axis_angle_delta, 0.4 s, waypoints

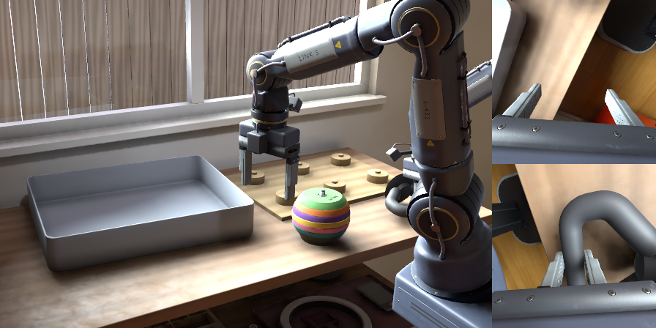R 365 -78 31, -17 2 -99, 98 -12 -17, 29. L 317 404 196, 0 0 -100, -94 -34 0, 96. Base. Camera -602 972 629, 82 -46 -34, -49 -87 2

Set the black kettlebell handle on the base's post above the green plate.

right position: 1.8 2.4 3.8; rotation: 0.22 0.74 -0.64 27.2; gripper: 0.0
left position: 0.0 0.0 0.0
base: 0.0 0.0 0.0
